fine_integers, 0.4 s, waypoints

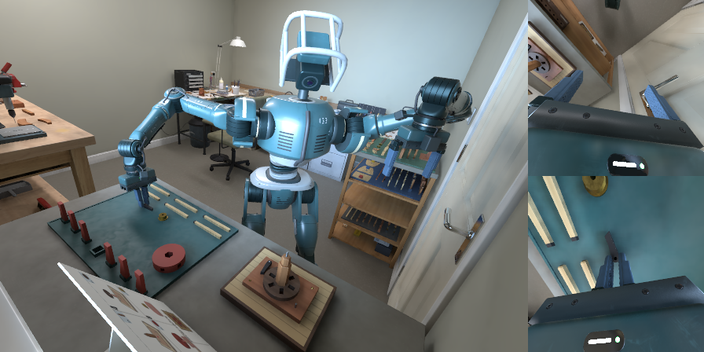R 144 -565 24, 9 11 -99, 75 -66 0, 11. L 399 220 320, 0 0 -100, 0 100 0, 110. Base. Camera 943 -261 575, -88 15 -46, 11 99 10
14439,-56534,2423,-27973,-12740,-2021,1073,39853,21951,31971,-11,31414,-4,11000,0,0,0

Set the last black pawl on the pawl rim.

18762,-52530,8206,-26871,-14621,-1963,0,39853,21949,31974,-9,31413,-3,11000,1,-2,0
